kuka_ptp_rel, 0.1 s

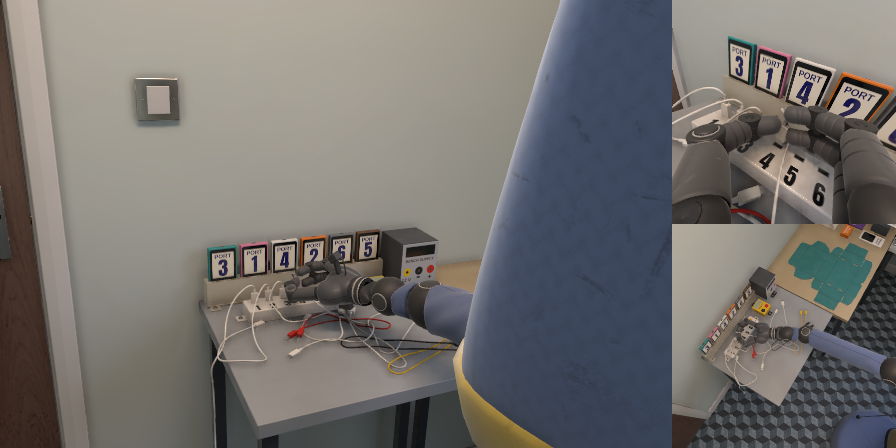R joints 11 8 17 71 -23 -2 81, 956 -434 71, 98 8 -18, 11 -98 17, 3, tips 0 -15 159, 15 9 159, -15 13 159. Torso joints 937. Base. Camera 48 349 602, 67 -67 -31, -70 -72 4

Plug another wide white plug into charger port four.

PTP_REL {A1 0.44, A2 1.33, A3 -0.32, A4 -1.14, A5 -2.70, A6 1.08, A7 0.91}
GRIP(0.0)
